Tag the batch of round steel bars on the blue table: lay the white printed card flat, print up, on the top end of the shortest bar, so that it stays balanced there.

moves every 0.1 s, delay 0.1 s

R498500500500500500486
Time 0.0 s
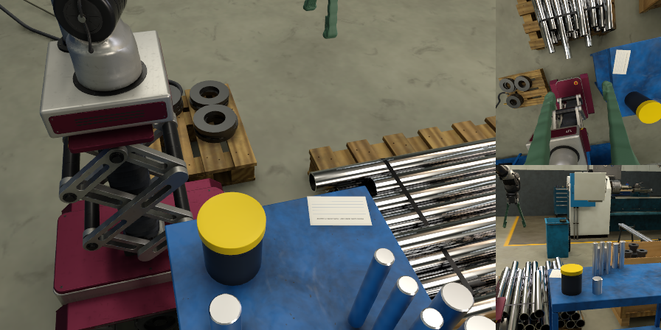C547 R539608444499600500526500403096e454509454

R500504494498500499500
R502511486495501498473
R504519476491502497500
R505527468487502497486
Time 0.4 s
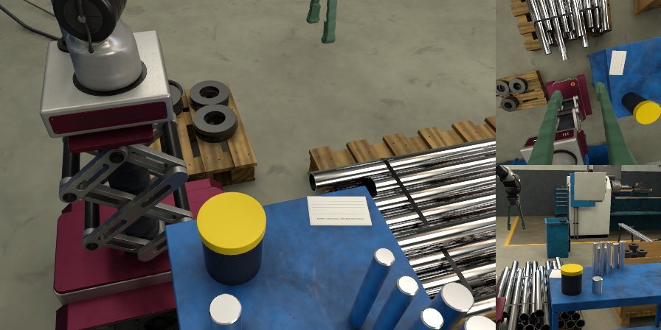C547 R540613439502600493524492403069e456510455

R506530464485502496500
R507530463484503496486
R506529464483503496500
R506528465483503496486
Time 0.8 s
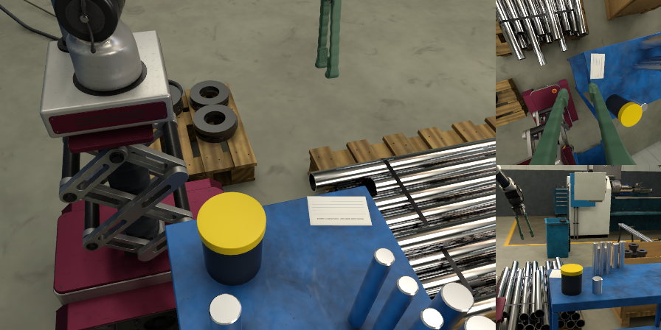C547 R544626423506595470519469407041e465513457

R506527466483503496500
R506527466483502497500
R506528466482502497500
R506527466482503497500
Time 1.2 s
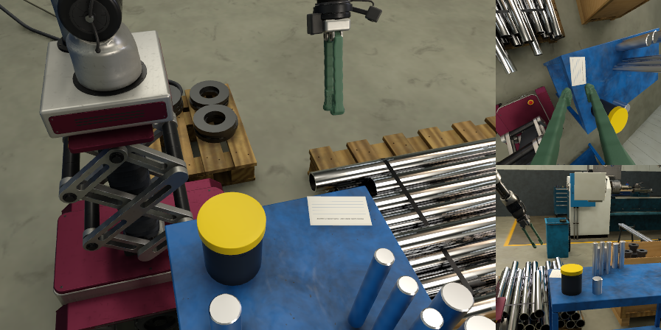C547 R547639408508585447514447417028e478522466

R506526466482503497500
R506527465482503497500
R507528465482502497500
R507529464482502497500
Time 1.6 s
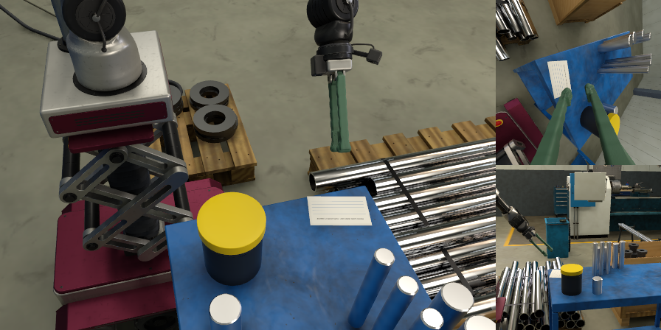C547 R551654391508566425508425435028e496543482

R506529466483502497500
R505532469484502498500
R504530478488501499500
R501526489
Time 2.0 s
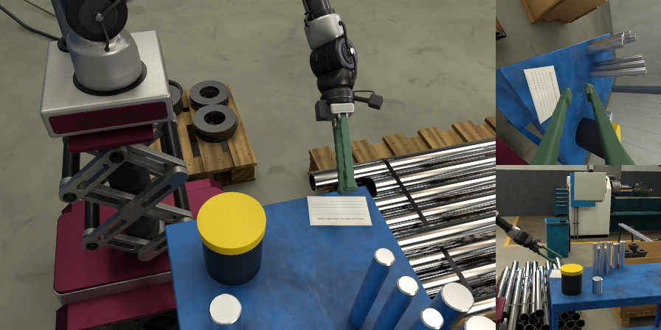C547 R554666380507551414505414449028e509574492

R499517496
R498507499
R499502500
hold
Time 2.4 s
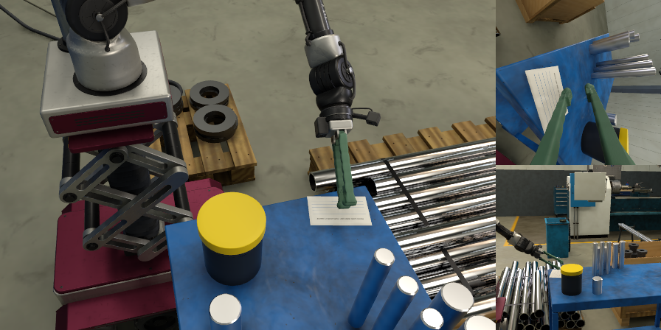C547 R554671380507550414504413450028e511580493

hold
hold
hold
hold
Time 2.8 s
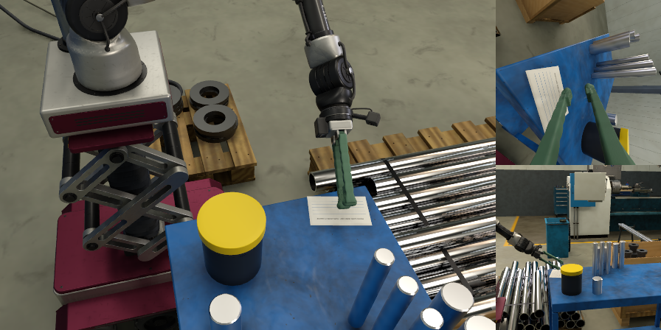C547 R554671380507550414504413450028e511580493

R497499499
hold
hold
hold
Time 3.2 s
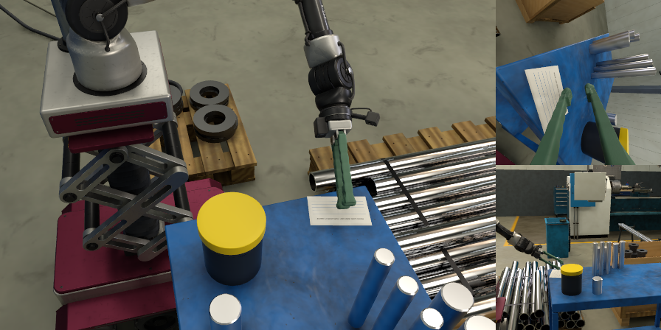C547 R553670380507550414504413450028e511580493

R498504499
R499512498
R500516498
R499515499
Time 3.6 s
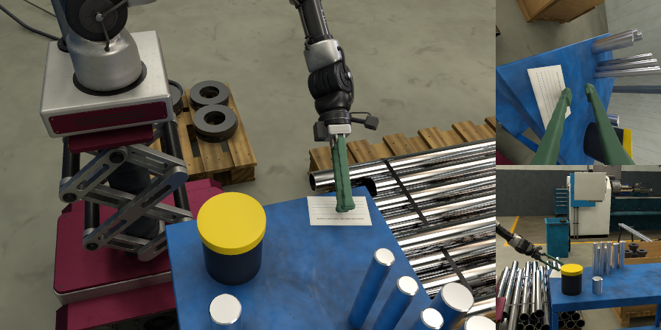C547 R554676379507550414505413450028e512584493

R497510502
R497505506500500499500
R496503512
R494502518
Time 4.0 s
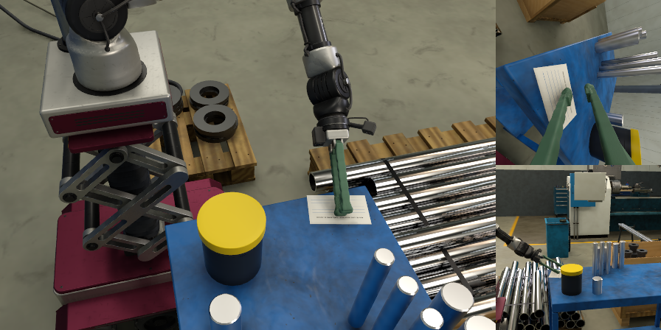C547 R553677381507550414504413450027e511587495

R494501518
R495501514
R497501508
R497501505
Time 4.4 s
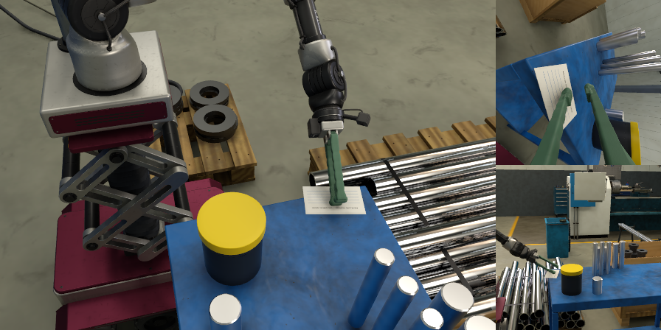C547 R551677388508550414504413450027e509585500

hold
hold
R498498500
R496494503498500500500
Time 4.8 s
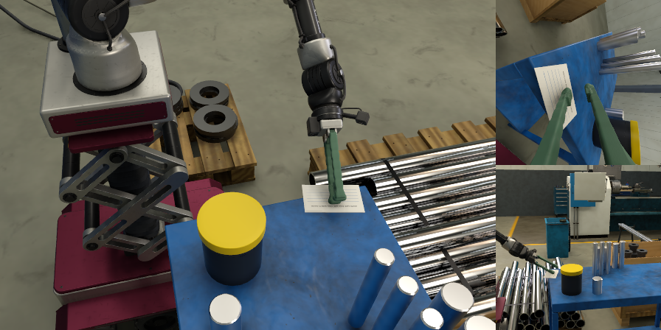C547 R551677388508550414504413450028e509585500

R494491507495500500500
R488492516490500499500
R482496523486500499500
R479498527484500499500
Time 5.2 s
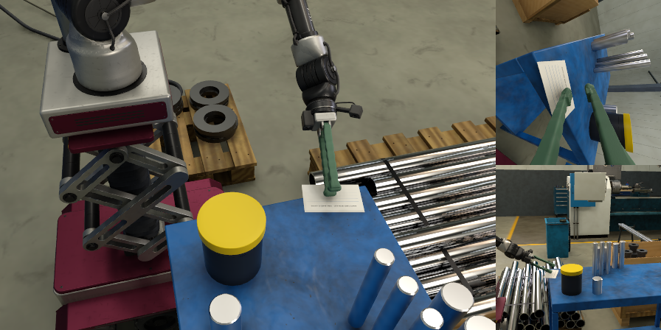C547 R546674395508538408503407462028e503594513

R480498526485500499500
R481500523486501499500
R484504521486501499500
R490512515487500499500
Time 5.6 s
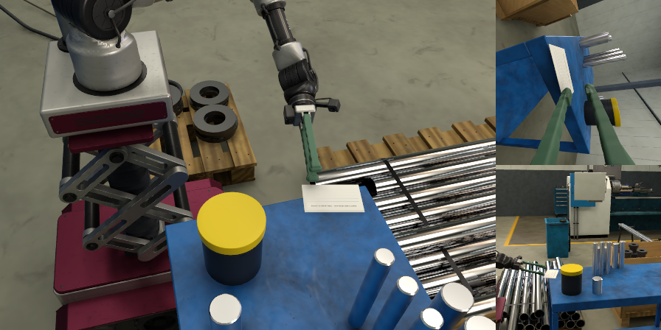C547 R538675405509517402501401483028e492610527

R495518506488500499500
R497519497490501499500
R499515490492500500500
R500508485
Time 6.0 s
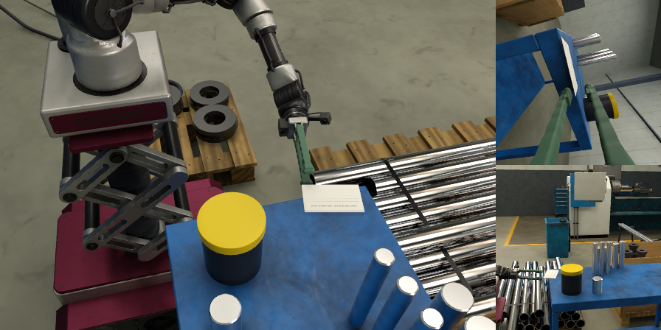C547 R537683404508500400500400500028e490627526

R500501485499500500500
R500499491
hold
hold
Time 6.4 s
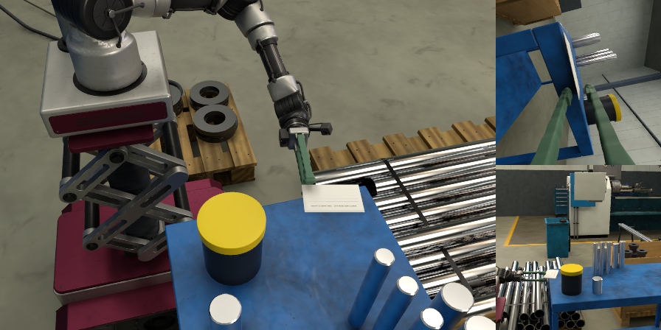C547 R538683401508500400500400500028e491629523

R499499499500500500472
hold
hold
R498500500
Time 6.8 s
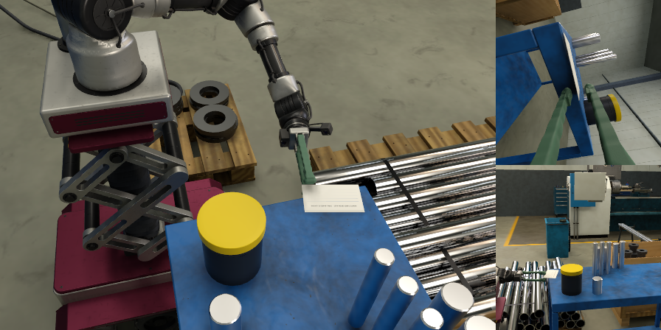C547 R538683401508500400500400500023e491629523

hold
hold
hold
hold
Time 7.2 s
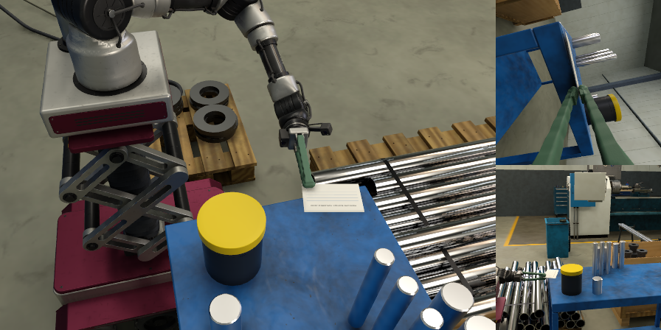C547 R538683401508500400500400500001e491629523

R498488499
R497475497
R493464492500499500500
R487459485500498500500
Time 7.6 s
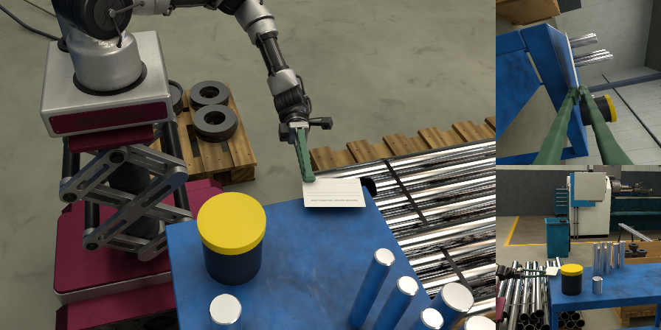C547 R537674399509500400500400500001e490624526

R483457479500497499500
R481458476499497500500
R479460474499497500500
R478462473500496500500
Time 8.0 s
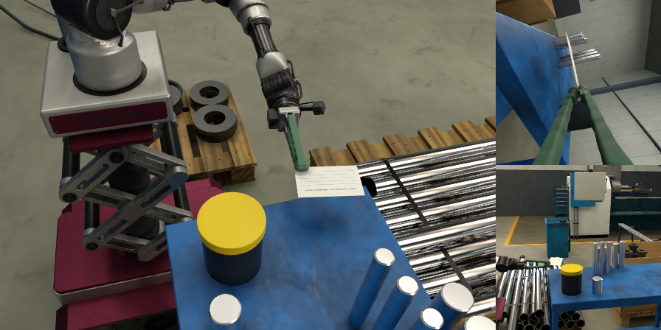C547 R529655389513500401500400500001e487624529

R476465470500496500500
R474470467499497500500
R476479470499497500500
R480487475
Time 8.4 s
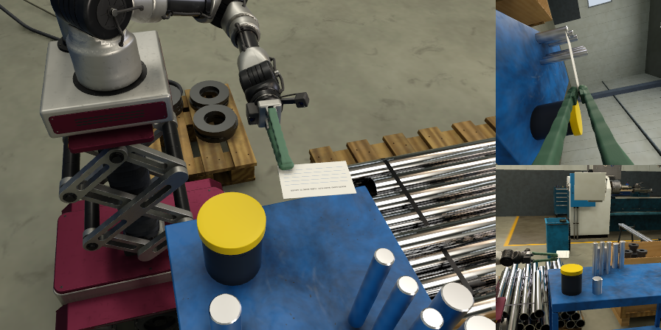C547 R519643376518500402500400500001e483645524

R481490477500498500500e503526480
R481492476500498500500e510512481
R479493474500497500500e519497482
R479493474e522491481
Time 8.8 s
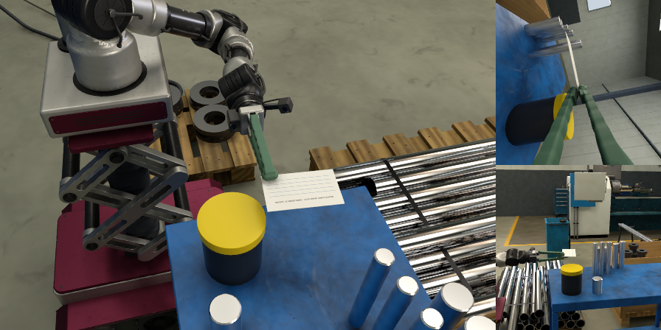C547 R512639366522500402500400500001e486654514

R477494470500497499500e524494475
R473496464500497499500e527496465
R468497459500496500500e529498455
R468498459499496500500e525499449
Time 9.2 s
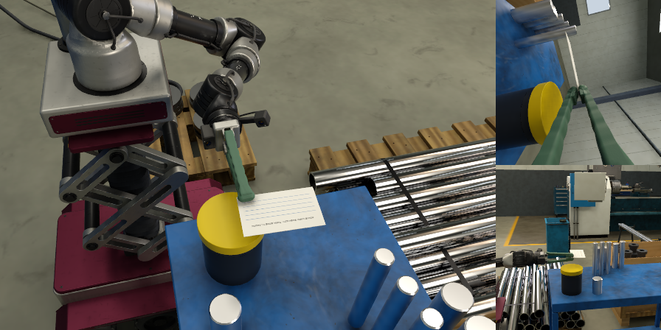C547 R500637350526501403500400499001e499653496

R468498459499496500500e522498446
R468500458500497500500e520493443
R468506459500497500500e518487443
R472516465500497500500e512487452
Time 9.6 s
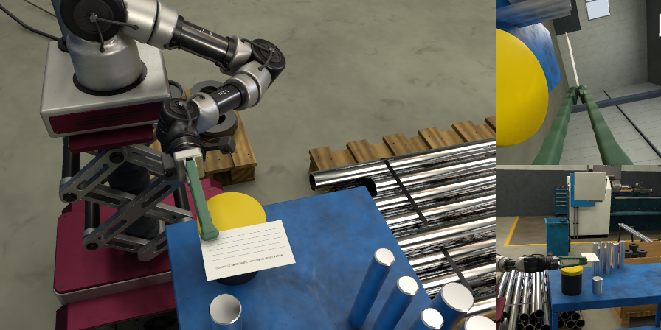C547 R487638332530500405500400500001e509650466

R479523474500497500500e507490466
R489524486500498500500e504492488
R495519495e504491502
R498510499e506488509
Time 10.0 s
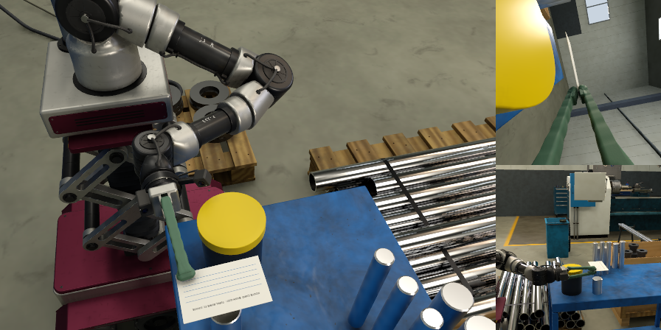C547 R482649325533500406500400500001e510648452

R499504499e506488509
hold
hold
hold
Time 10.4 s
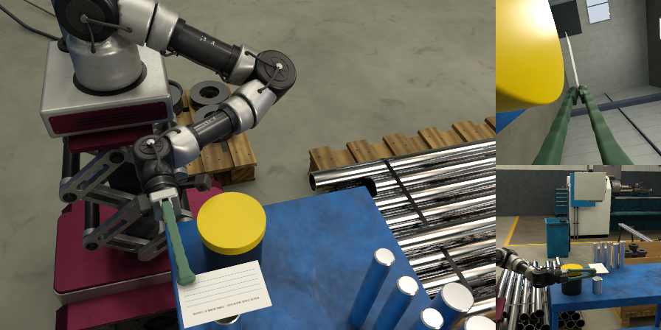C547 R482649325533500406500400500001e512645451

R498508499e503495511
R499518499e504491508
R500523499e504491507
R500524499e504491505
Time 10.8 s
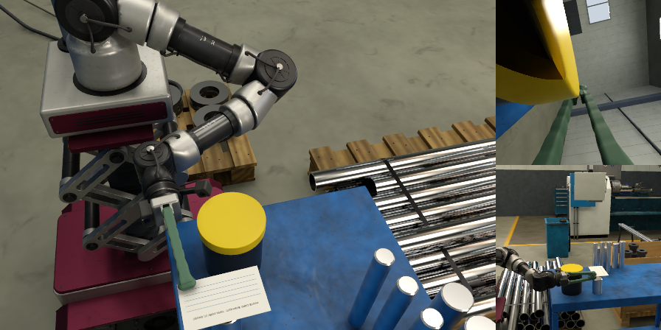C547 R482656325533500406500400500001e512644450

R499518500e504492506
R499512500e503492505
R499508499e504490504
R499505499e505489504
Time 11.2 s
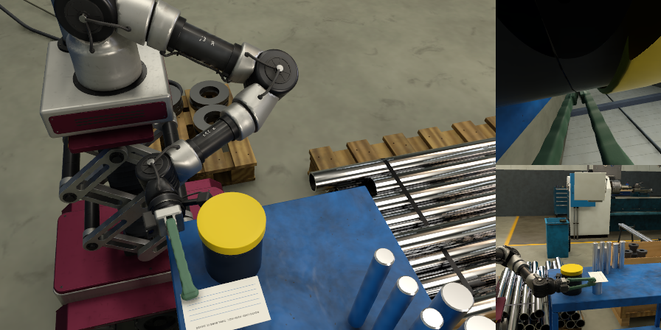C547 R482662325533500406500400500001e513642448

Re504491506
hold
hold
hold
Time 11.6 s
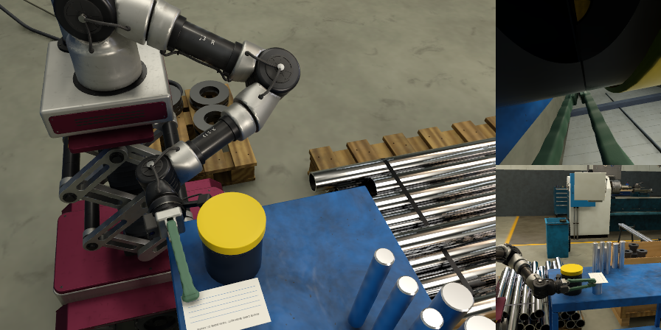C547 R482663325533500406500400500001e513640447

R499499499500500500514
hold
hold
hold
R497499503500500500510e503494510
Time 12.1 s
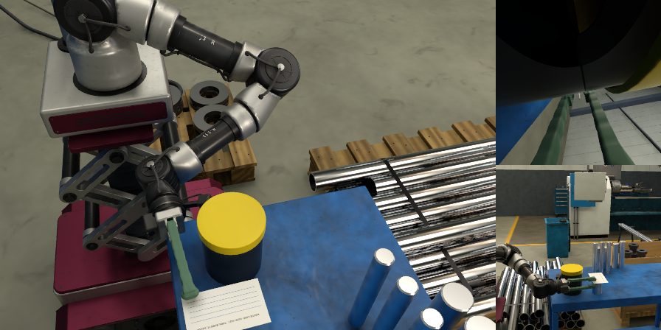C547 R482663325533500406500400500020e513640446

R495499509e506485508
R492497516500500500534e509476506
R491494522e509473507
R491484521e509474513
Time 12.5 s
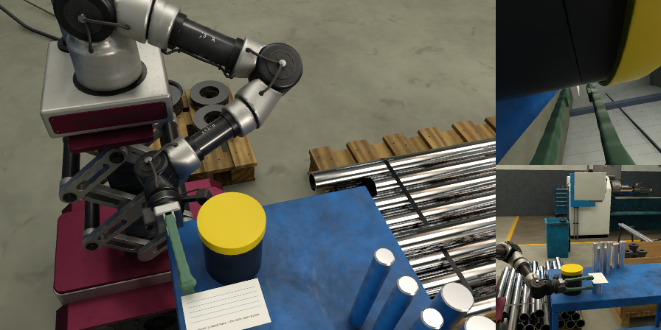C547 R480662332533500406500400500064e516633445

R494469513e508473515
R496461507e508469514
R496462505
R496466504
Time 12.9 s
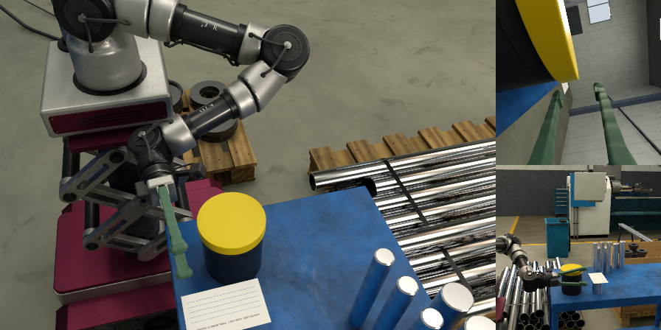C547 R478649336533501406500400499064e519622446

R497474503
R497483501
hold
R498498499
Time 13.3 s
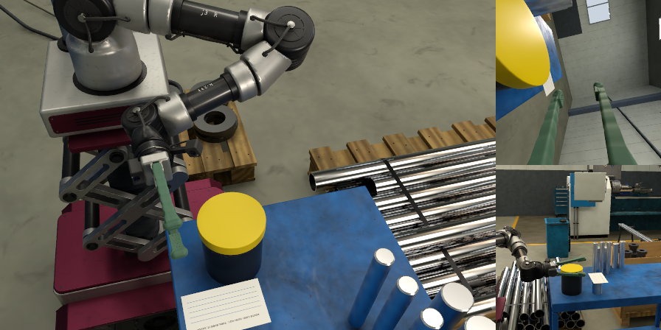C547 R478639338534501406500400499064e519616445

hold
hold
hold
hold
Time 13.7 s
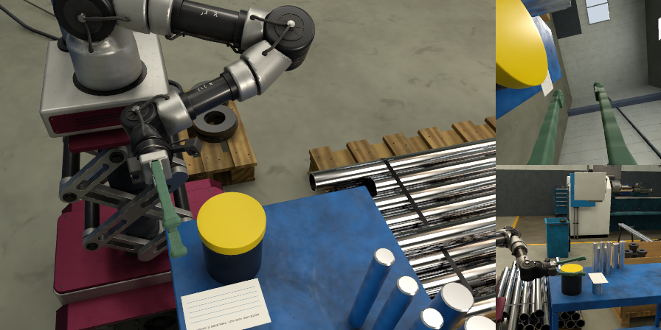C547 R478639337534500406500400500064e519616445

hold
hold
hold
hold
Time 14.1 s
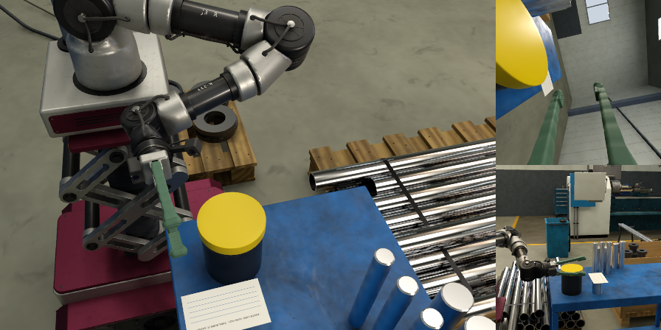C547 R478639337534500406500400500064e519616445

done
